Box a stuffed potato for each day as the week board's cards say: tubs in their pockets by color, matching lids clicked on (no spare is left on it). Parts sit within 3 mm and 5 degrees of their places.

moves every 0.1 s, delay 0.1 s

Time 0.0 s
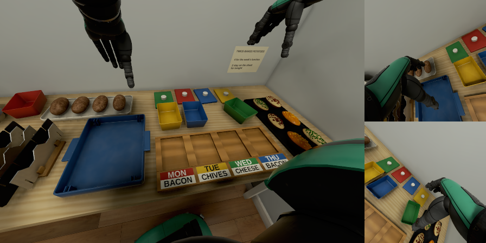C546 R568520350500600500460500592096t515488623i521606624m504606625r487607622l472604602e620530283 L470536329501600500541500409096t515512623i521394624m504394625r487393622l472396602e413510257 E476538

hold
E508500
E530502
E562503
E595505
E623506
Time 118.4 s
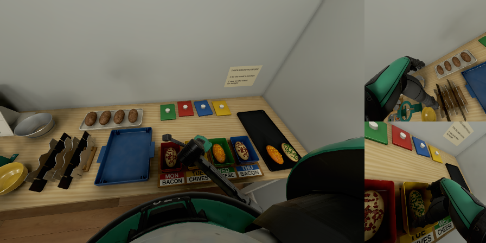C551 R522630312501600500550500586064t515493624i515601625m507544574r490541566l478539560e573602237 L384528316501600500521500402096t515512623i521394624m504394625r487393622l472396602e378535229 E488550

R500507500
R500515500
R501519500
R501520501
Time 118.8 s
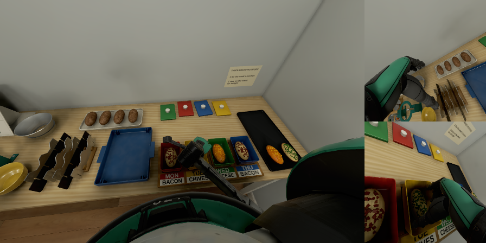C551 R522635312502600500550500586064t515493624i515601625m507544574r490541566l478539560e574602236 L384528316501600500521500402096t515512623i521394624m504394625r487393622l472396602e378535229 E488550

R500516500
R500511499
R500506500
hold
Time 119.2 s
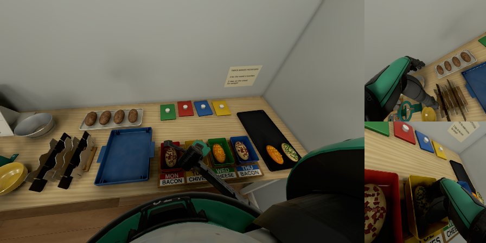C551 R522641312502600500550500587064t515493624i515601625m507544574r490541566l478539560e574602236 L384528316501600500521500402096t515512623i521394624m504394625r487393622l472396602e378535229 E488550

hold
R500499500
Rt500503500i500499500
Rt500505500i500497500
Ri500496500
Rt500504500i500496500
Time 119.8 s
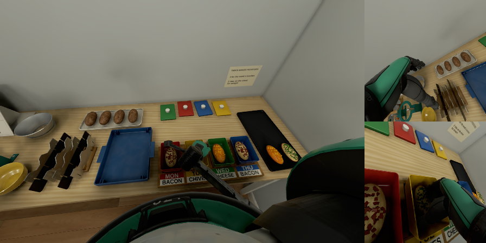C551 R522641312501600500550500586059t516497625i515598626m507544574r490541566l478539560e574602236 L384528316501600500521500402096t515512623i521394624m504394625r487393622l472396602e378535230 E488550

Rt499505500i500496500
Ri500496500
Rt500505500i500496500
Rt500499500i500496500
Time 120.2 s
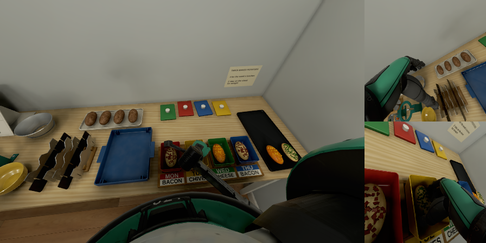C551 R522641312501600500550500586052t515502624i515592626m507544574r490541566l478539560e574602236 L384528316501600500521500402096t515512623i521394624m504394625r487393622l472396602e378535230 E488550

Ri500496500
Rt500504500i500497500
Rt500512500i500491500m500500498r500500497l501500498
Rt501519500i501485500m500500497
Rt501517500i501483500m500500497r500500497l501500497
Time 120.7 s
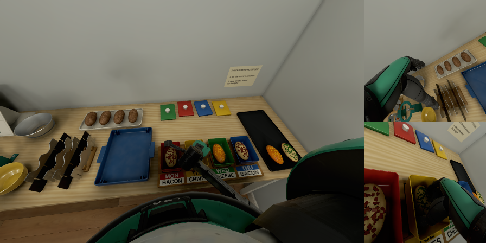C551 R522641312501600500550500586048t515503624i515589625m507544574r490541566l479539560e574602235 L384528316501600500521500402096t515512623i521394624m504394625r487393622l472396602e378535229 E488550

Rt501519499i501481499m500500497r500500497l501500497
Rm500500497r500500497
Rm500500497r500500497l500500498
Rm500500497r500500497l500500498
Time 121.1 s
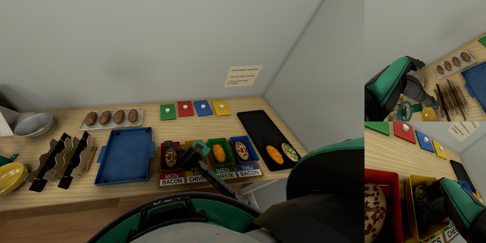C551 R522641312501600500550500586045t515505624i515587625m507544569r490540561l479539556e574602235 L384528316501600500521500402096t515512623i521394624m504394625r487393622l472396602e378535229 E488550

hold
R500498500m500500497r500501497l500501498
R500497500
R501498500m500500497l500501498
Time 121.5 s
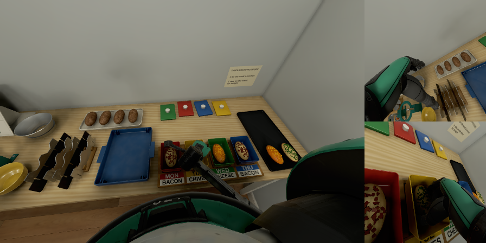C551 R522641312502600500550500586045t515505624i515587625m507544566r491541559l479539553e574602235 L384528316501600500521500402096t515512623i521394624m504394625r487393622l472396602e378535229 E488550

R502499499m500501498r499501498
R501501499
R500502500
R500501500t502519499r500501499l500501499
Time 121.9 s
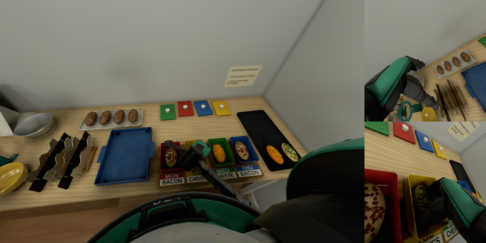C551 R522641312502600500550500586046t515505624i515587625m507545563r490542556l479541551e575602235 L384528316501600500521500402096t515512623i521394624m504394625r487393622l472396602e378535229 E488550

hold
hold
Rt501509500i500491500
Rt499500500i500499500l500499501
Rt500499500i500501500r500499500
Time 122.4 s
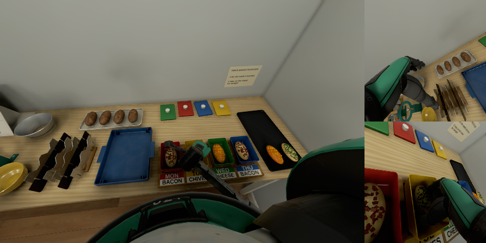C551 R522641312501600500550500586046t515505624i515587625m507545563r490543556l478541551e575602235 L384528316501600500521500402096t515512623i521394624m504394625r487393622l472396602e378535229 E488550

Rt500499500i500501500
Rt500499500i500502500
Rt500498500i500502500
Rt500492500i500509500m500499504r500499502l501499502
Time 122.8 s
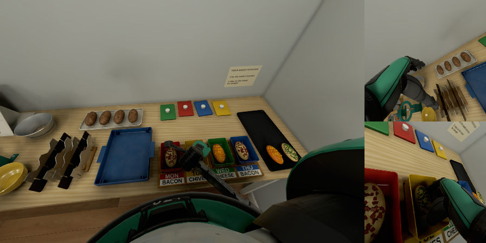C551 R522641312501600500550500586050t515502624i515590625m507545563r490542556l478541551e575602235 L384528316501600500521500402096t515512623i521394624m504394625r487393622l472396602e378535229 E488550

Rt500490500i500510500m500498507r500499506l501499505
Rt500493500i500507500m500498508r500499505
Rt500498500m500500506
Rm500501504r500501504l500500502
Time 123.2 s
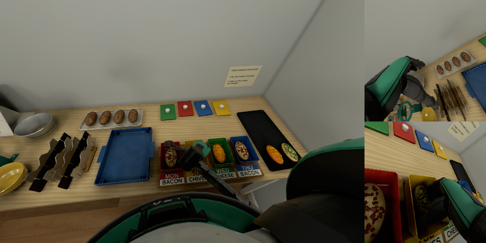C551 R522641312501600500550500586064t515493624i515600625m507543571r490540561l478539556e575602235 L384528316501600500521500402096t515512623i521394624m504394625r487393622l472396602e378535230 E488550

hold
R500496500l500500502
R500489500m500500501r500500502
R500480500l501500502
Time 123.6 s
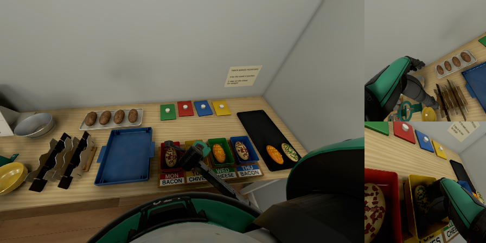C551 R522640312501600500550500586063t515494624i515600625m507544573r490541564l478539558e575602235 L384528316501600500521500402096t515512623i521394624m504394625r487393622l472396602e378535229 E488550

R500471500r500499501e498501507
R501463500e496502510
R501457500e492503512
R510460501e495501508
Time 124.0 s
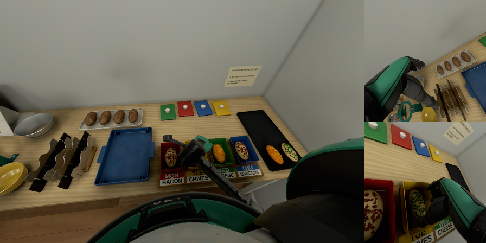C551 R522628312501600500550499586063t515494624i515600625m507544574r490540566l479539560e574602238 L384528316501600500521500402096t515512623i521394624m504394625r487393622l472396602e378535230 E488550

R527473503e501499492
R541486504500501500500e512496483
R547495504500502500500e523493483
R548502505
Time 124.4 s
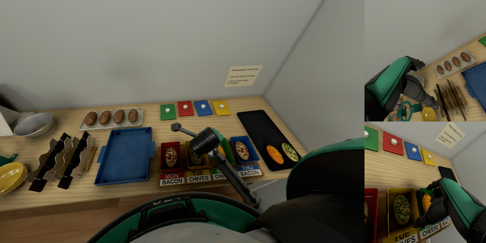C551 R532616313501600499551500586063t515494624i515600625m507544574r490540566l479539560e575602236 L384528316501600500521500402096t515512623i521394624m504394625r487393622l472396602e378535230 E488550

R545509505500501499500
R533517503
R515527501500501500500
R503529500
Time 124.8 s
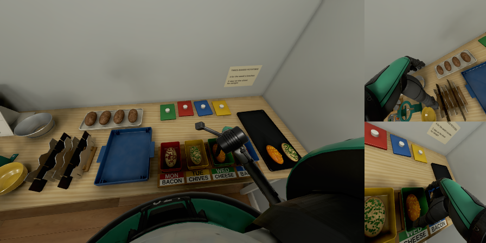C551 R550620315501600499552500585063t515494624i515600625m507544574r490540566l479539560e585597228 L384528316501600500521500402096t515512623i521394624m504394625r487393622l472396602e378535230 E488550

R500524500
R500515500
hold
R500501500
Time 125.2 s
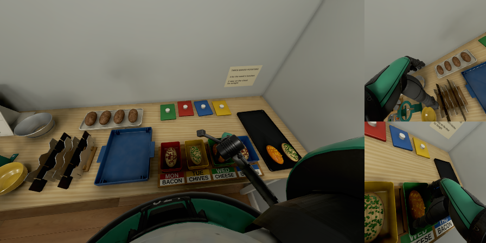C551 R552630315501600499553500585063t515494624i515600625m507544574r490540566l479539560e586596224 L384528316501600500521500402096t515512623i521394624m504394625r487393622l472396602e378535230 E488550

hold
hold
R500507500500499500500
R501514500500497499500
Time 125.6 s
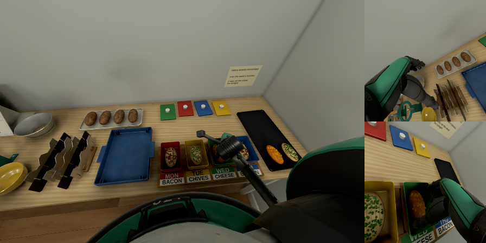C551 R552631315501600499552500585063t515494624i515600625m507544574r490540566l479539560e586596224 L384528316501600500521500402096t515512623i521394624m504394625r487393622l472396602e378535230 E488550

R502519499e507496498
R501519499500498500500
R500516500
R500511500
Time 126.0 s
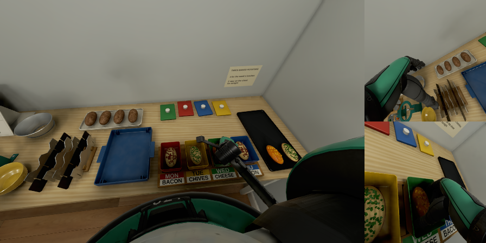C551 R552639315502600499550500587063t515494624i515600625m507544574r490540566l479539560e588595223 L384528316501600500521500402096t515512623i521394624m504394625r487393622l472396602e378535230 E488550

R500506500
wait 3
Rt500505500i500494500
hold
Rt500505500
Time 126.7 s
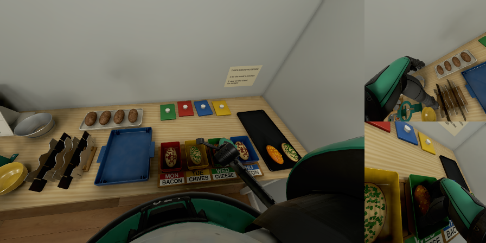C551 R552641315502600499550500587055t515499624i515594625m507544574r490540566l479539560e588595223 L384528316501600500521500402096t515512623i521394624m504394625r487393622l472396602e378535230 E488550

Rt500505500i500495500
Rt500505500i500495500
Rt500505500i500495500
Rt500499500i500495500
Rt500506501i500494501m500500499
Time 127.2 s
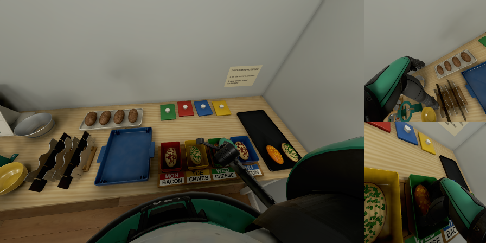C551 R552641315502600499550500587050t515502624i515590625m507544574r490540566l479539560e588595223 L384528316501600500521500402096t515512623i521394624m504394625r487393622l472396602e378535230 E488550

Rt501513500i501488500m500500497r500500497l500500497
Rt501521500i501484500
Rt501519500m500500497r500500497
Rt501519499i501482499m500500497r500500497l501501498
Rm500500497r500500497l501501498
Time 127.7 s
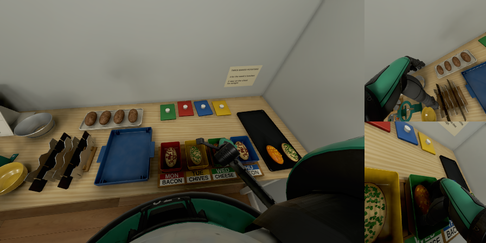C551 R552641315502600499550500587046t515505625i515587626m507544571r490540563l479539557e588595223 L384528316501600500521500402096t515512623i521394624m504394625r487393622l472396602e378535230 E488550

Rm500500497r500500497l501501498
Rm500500497r500500497l500500498
R500498500
R500497500m500500497r500501497l500500498
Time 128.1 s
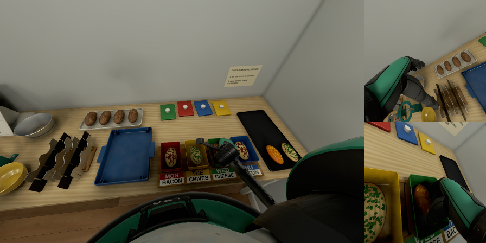C551 R552641315502600499550500587046t515505624i515587625m507544567r491540559l479540554e588595223 L384528316501600500521500402096t515512623i521394624m504394625r487393622l472396602e378535230 E488550

R501498500500501500500
R501499501
R501500501500501500500m500501498r499501499l500501499
R501501501
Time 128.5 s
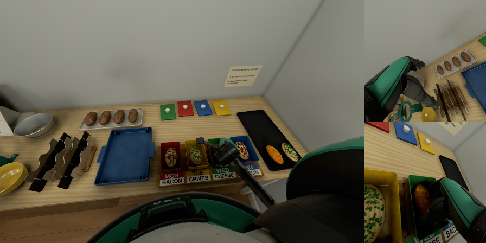C551 R552640315502600499550500586046t515505624i515587625m507544564r491541557l479540552e588595223 L384528316501600500521500402096t515512623i521394624m504394625r487393622l472396602e378535230 E488550

R500502500
Rr500502499l500501499
hold
hold
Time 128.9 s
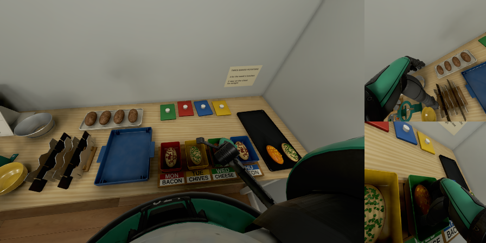C551 R552641315502600499551500586046t515505624i515587625m507545563r490543556l478542551e588595223 L384528316501600500521500402096t515512623i521394624m504394625r487393622l472396602e378535230 E488550

R500498500
R500497500500501500500
R500497499500503500500
R499499498500505500500
R498500499500504500500
